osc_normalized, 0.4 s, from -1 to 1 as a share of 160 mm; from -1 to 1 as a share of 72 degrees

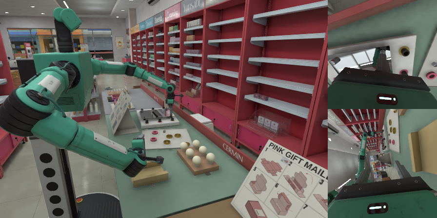R 412 -351 183, 22 96 -16, 0 -16 -99, 74. L 705 377 82, 0 1 -100, -30 -95 -1, 0. Base. Camera 371 -1176 618, 16 94 -30, 98 -18 -2

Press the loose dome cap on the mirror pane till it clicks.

[0.000, 0.000, 0.000, 0.000, 0.000, 0.000, -0.35, 0.001, 0.000, -0.032, 0.000, 0.000, 0.000, 1.00, 0.000, 0.000, 0.000]
